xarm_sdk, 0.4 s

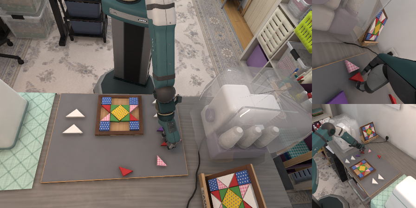R 608 358 34, 6 -7 -100, 77 64 0, 13, tips 15 26 124, 15 65 125, 6 44 74. Base. Camera 937 280 782, -56 -1 -83, -23 96 14
arm.set_servo_cartesian([607.9, 357.7, 33.7, -179.9, 5.4, 129.4])
arm.set_gripper_position(119)
arm.move_thumb(15.2, 25.7, 124.2)
arm.move_index(15.0, 64.7, 125.1)
arm.move_middle(6.1, 43.5, 74.1)
base.move(0.0, 0.0, 0.0)

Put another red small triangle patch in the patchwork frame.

arm.set_servo_cartesian([607.2, 357.2, 27.6, -179.9, 5.5, 129.4])
arm.set_gripper_position(68)
arm.move_thumb(15.2, 29.7, 124.2)
arm.move_index(15.5, 60.1, 125.3)
arm.move_middle(5.8, 43.7, 73.8)
base.move(0.2, 0.0, 0.0)
